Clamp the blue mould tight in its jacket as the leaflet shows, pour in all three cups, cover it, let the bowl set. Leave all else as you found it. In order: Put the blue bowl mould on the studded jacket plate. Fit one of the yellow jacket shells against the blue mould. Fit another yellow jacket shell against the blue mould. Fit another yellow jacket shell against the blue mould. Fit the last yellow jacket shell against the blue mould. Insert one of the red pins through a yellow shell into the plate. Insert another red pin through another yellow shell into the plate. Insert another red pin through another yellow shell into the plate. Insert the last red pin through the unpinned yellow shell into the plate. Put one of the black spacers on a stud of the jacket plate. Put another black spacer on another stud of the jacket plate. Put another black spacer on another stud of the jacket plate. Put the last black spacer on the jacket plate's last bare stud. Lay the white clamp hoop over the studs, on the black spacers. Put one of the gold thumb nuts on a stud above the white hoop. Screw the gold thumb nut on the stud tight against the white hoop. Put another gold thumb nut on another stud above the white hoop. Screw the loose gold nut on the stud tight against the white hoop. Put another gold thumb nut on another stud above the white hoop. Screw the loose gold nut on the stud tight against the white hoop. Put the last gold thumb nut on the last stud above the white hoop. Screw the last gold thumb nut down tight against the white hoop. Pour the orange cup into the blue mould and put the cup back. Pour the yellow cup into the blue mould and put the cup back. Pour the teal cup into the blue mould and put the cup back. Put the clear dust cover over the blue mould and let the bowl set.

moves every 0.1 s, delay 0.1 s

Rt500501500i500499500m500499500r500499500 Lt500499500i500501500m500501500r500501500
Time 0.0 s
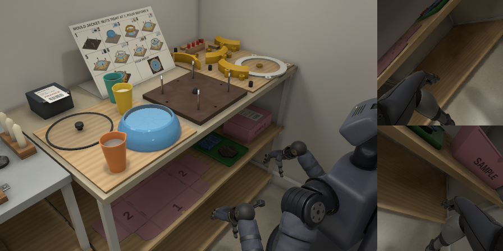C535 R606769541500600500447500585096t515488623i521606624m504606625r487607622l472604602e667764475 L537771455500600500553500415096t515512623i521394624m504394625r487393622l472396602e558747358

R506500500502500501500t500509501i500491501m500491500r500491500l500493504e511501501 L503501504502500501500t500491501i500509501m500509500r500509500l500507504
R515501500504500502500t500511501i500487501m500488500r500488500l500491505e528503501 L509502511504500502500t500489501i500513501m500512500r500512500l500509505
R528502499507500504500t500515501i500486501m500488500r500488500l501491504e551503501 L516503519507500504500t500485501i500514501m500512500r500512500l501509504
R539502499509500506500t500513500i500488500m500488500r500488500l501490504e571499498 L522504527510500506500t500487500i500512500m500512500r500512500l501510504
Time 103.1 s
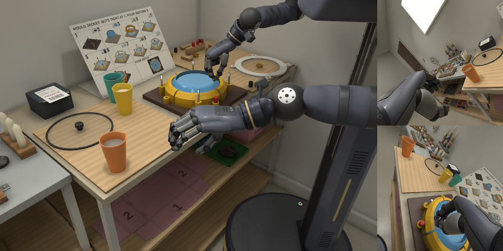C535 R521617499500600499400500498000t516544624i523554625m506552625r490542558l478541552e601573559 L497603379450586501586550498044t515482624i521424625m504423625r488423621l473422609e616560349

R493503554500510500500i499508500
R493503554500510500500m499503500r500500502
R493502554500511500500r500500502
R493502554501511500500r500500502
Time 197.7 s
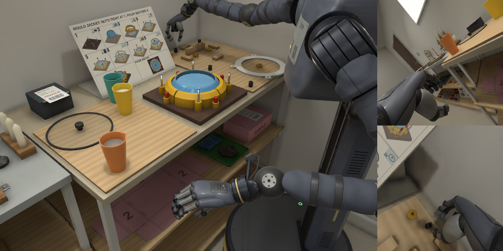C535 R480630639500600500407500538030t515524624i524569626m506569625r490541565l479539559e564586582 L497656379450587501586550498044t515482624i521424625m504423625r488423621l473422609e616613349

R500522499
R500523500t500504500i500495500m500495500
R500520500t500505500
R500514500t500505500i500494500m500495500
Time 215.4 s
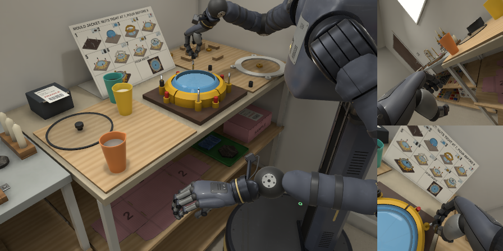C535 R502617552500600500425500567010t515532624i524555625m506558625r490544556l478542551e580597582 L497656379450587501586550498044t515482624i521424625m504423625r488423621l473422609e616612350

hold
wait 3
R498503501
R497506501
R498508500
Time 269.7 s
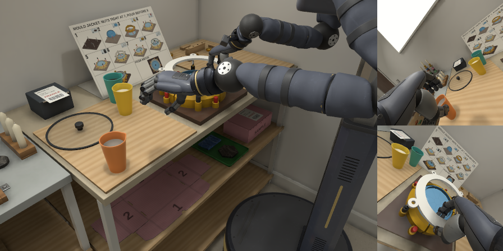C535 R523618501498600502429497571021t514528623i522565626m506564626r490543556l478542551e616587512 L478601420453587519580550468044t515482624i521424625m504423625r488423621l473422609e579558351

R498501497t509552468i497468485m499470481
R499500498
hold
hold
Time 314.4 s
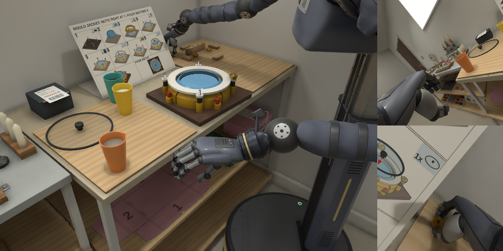C535 R474644623500600500424500565026t515524624i523565626m507565626r490540566l479539560e557574566 L498622378450587501587550499044t515482624i521424625m504423625r488423621l473422609e617578349

Rt500504499i500499499m500498499
Rt501509499i500499499m500496499r500500498l500500498
Rr500500497
Ri500497499l500500497
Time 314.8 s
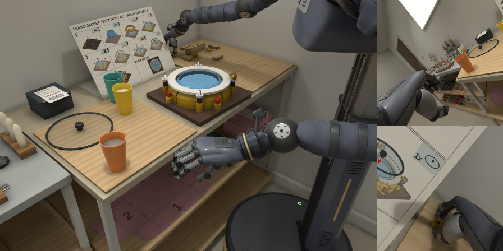C535 R474644623500600500424500565025t515524624i524563626m507564625r490540566l479539560e557574566 L498622378450587501587550499044t515482624i521424625m504423625r488423621l473422609e617578349

Rt500507498i499496498m499495498r500500497
Rt500509498i499495499r500500497l501501497
hold
R500498500r500500497l501501498
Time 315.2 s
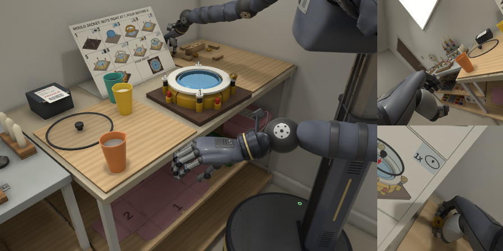C535 R474644623500600500424500565023t515526624i524563625m506564625r490540562l479539556e557574566 L498622378450587501587550499044t515482624i521424625m504423625r488423621l473422609e617578349

R500489500l500500498
R501479499r499500497l500500498
R504471495
R509467487r500501498l500501498
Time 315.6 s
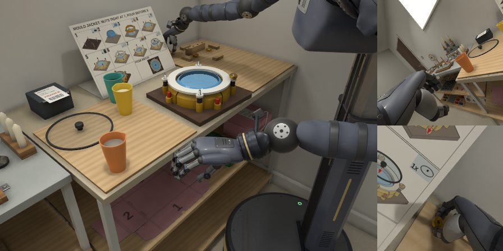C535 R474641623500600500424500565023t515526624i524563626m506564625r491540559l479540553e560574568 L498622378450587501587550499044t515482624i521424625m504423625r488423621l473422609e617578349

R517469476t501511497i499495498m500494498
R524474466t501512497l500501499
R528478460t501513497i499494498r499501499
R528480459
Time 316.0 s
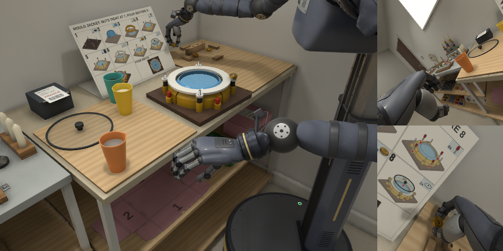C535 R481627614500600501424499565022t515526624i523563625m506564625r490541557l479541551e576577572 L498622378450587501587550499044t515482624i521424625m504423625r488423621l473422609e617578349

R525481457499500499500m500493497r499502499
R521483455
R516485453e517501500
R510487450499499499500
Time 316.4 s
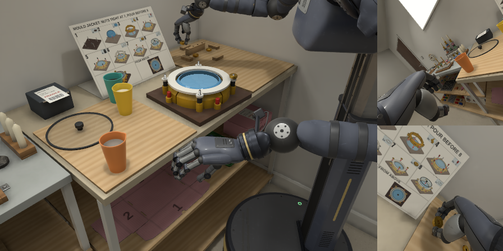C535 R491618595500600501424499565022t515526624i523563625m506564625r490543556l478541551e591577574 L498622378450587501587550499044t515482624i521424625m504423625r488423621l473422609e617578349

R503490449499497499500
R496494448499496500500
R490496448500496500500
R486498449500496500500
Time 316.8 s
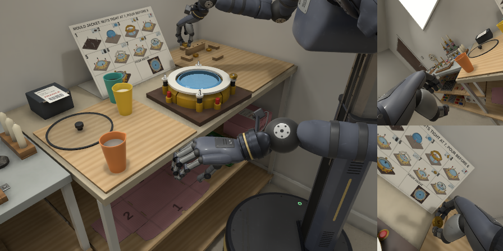C535 R493614573500600500422500563022t515526624i523563625m506563625r490543556l478541551e591581571 L498622378450587501586550499044t515482624i521424625m504423625r488423621l473422609e617578349

R483499450499496500500
R482500450499496499500
R482500450500496499500t500510498i499495499m500495498
R482500450500497500500t500508498i500496499
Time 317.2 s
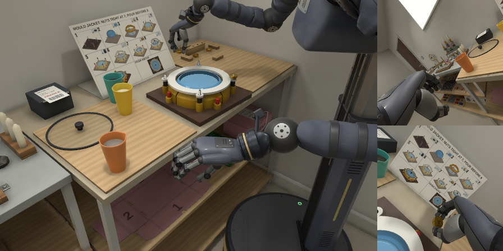C535 R486613551500600500418500558022t515526624i523563625m506563625r490543556l478541551e580588562 L498622378450587501587550499044t515482624i521424625m504423625r488423621l473422609e617578349

R482500451500497500500e471509475
R483500452500496500500m500496499e472507476
R484502456499496501500t500510498e477506476
R487506463499497500500
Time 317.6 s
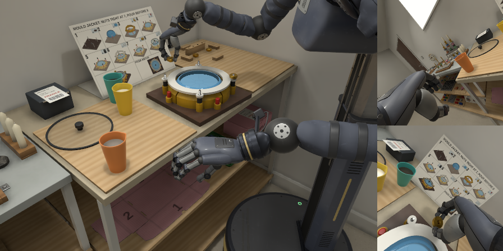C535 R478614529501600500416500554022t515526624i524563625m506563625r490543556l478541551e567592551 L498622378450587501587550499044t515482624i521424625m504423625r488423621l473422609e617579349

R492511477500498500500
R497515489
R500511497
hold
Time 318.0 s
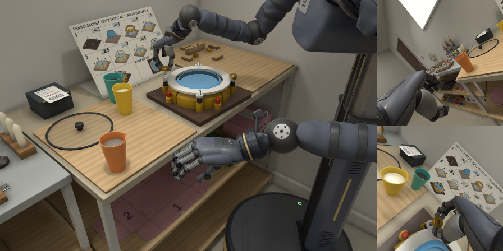C535 R474618518500600500414500551022t515526624i524563625m506564626r490543556l478541551e563594544 L498622377450587501587550499044t515482624i521424625m504423625r488423621l473422609e617578349

R500500501
hold
hold
hold
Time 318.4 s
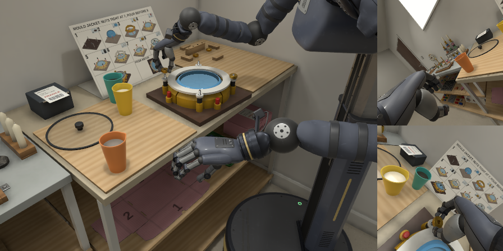C535 R474619518500600500414500551022t515526624i524563625m506564626r490543556l478541551e563594544 L498622378450587501587550499044t515482624i521424625m504423625r488423621l473422609e617578349

hold
R499503500
R498506500
R499508500t501508498m500494498
R500507500
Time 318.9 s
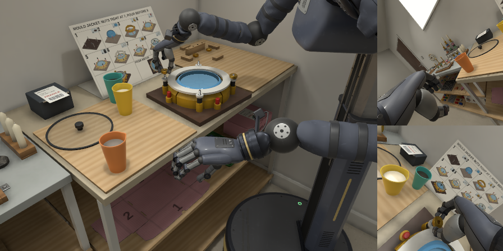C535 R474620518500600500414500551022t515526624i524563625m506564626r490543556l478541551e563594544 L498622378450587501587550499044t515482624i521424625m504423625r488423621l473422609e617578349

hold
hold
hold
R500503499t501514497i498494499m500493497
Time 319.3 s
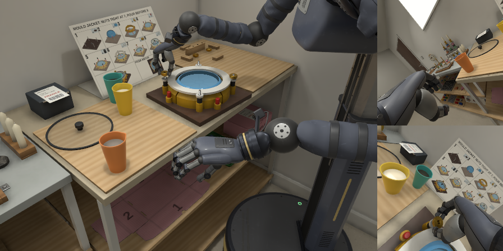C535 R474622518500600500414500551022t515526624i524563625m506564625r490543556l478541551e564595544 L498622378450587501586550499044t515482624i521424625m504423625r488423621l473422609e617578349

R500505500t502519495i498492498m499491496
R500505500
R500504500t501515496i499493498m500492497
Rt500505499i500498499m501497499
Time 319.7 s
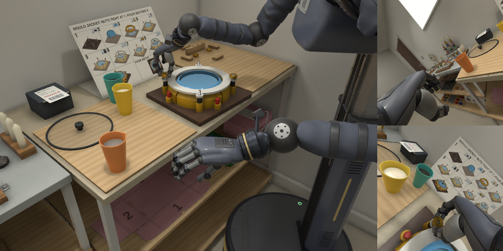C535 R474624518500600500414500551021t515527624i523562626m506563625r490543556l478541551e564595543 L498622378450587501587550499044t515482624i521424625m504423625r488423621l473422609e617578349

Rt500499500i500501500m501501500
Rt500498500i500503500m500502500
Rt500497500i500504500m500503500
R500501500t500496500i500504500m500504500
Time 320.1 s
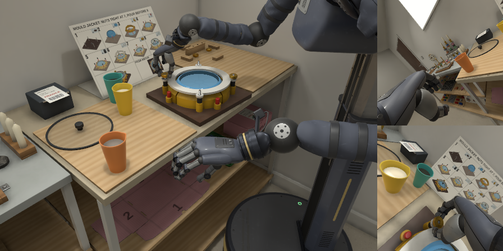C535 R474624518500600500414500551025t515525624i523564626m507565625r490543556l478541551e564595543 L498622378450587501586550499044t515482624i521424625m504423625r488423621l473422609e617578349

Rt500489500i500513500m500513500r500498504l500500503
Rt500485500i500518500m500517500r500499503l500499503
Rt500489500r500498507l501498506
Rr500500504
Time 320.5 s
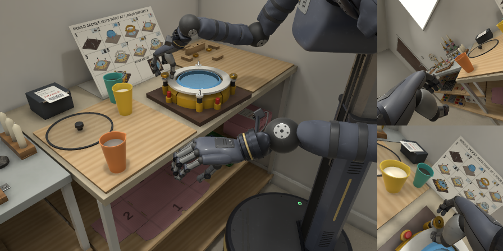C535 R474625518500600500414500551053t515512624i523580626m507580626r490542559l478541554e565595543 L498622378450587501586550499044t515482624i521424625m504423625r488423621l473422609e617578349

Rr500500504l500500503
Rr500500502l500500502
Rr500500502
hold
Rr500500501l501500501
Rr500499501
hold
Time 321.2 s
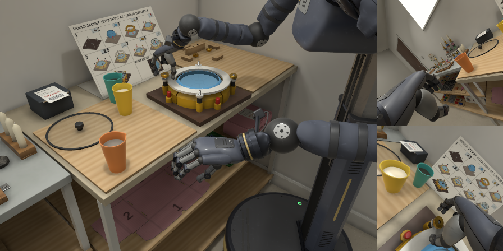C535 R474625518500600500414500551060t515509624i523584625m507584625r490541565l479539559e565595543 L498622378450587501587550499044t515482624i521424625m504423625r488423621l473422609e617578349

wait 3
R499500500
R497500502
R495500503
R494500504
R494500504
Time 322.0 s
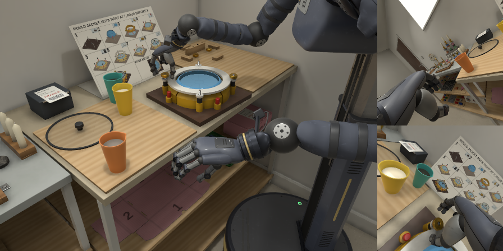C535 R473625519500600500414500551060t515509624i523584625m507584625r490540566l479539559e564595543 L498622378450587501587550499044t515482624i521424625m504423625r488423621l473422609e617578349

R495501504
R494501502500499500500
R489500497500496500500
R483499492500493500500
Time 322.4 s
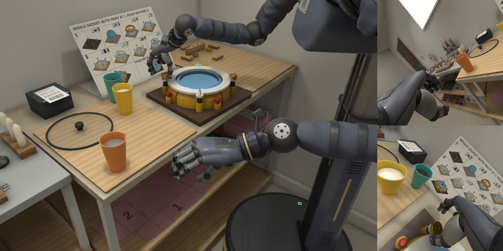C535 R471625520500600500414500551060t515509624i523584625m507584625r490540566l479539559e562594543 L498622378450587501587550499044t515482624i521424625m504423625r488423621l473422609e617578349

R479500497500491500500t501504500
R479500505500491501500
R486500513500491501500t500508500
R495500518500491500500t497508500
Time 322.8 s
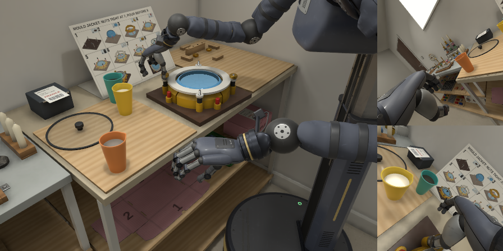C535 R462625518500600500408500540065t518505624i523584625m507584625r490540566l479539559e557592543 L498622377450587501586550499044t515482624i521424625m504423625r488423621l473422609e617578349

R507500517500490500500t495506500
R516500511500490500500t493502500e516496522
R521501501500490500500t493497500
R521502490500490500500t495492500
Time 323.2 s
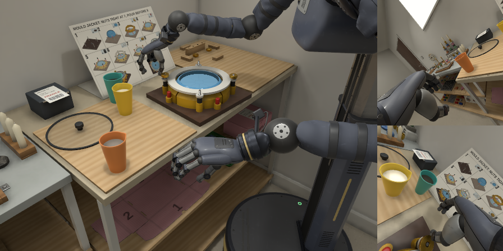C535 R463624524500600500404500527051t517519624i523584625m507584625r490540566l479539559e560590550 L498622378450587501587550499044t515482624i521424625m504423625r488423621l473422609e617579349

R514502481500490500500t499489500
R505501476500491500500t503489501
R494500476500491500500t507492501
R484500481500491500500t509498501
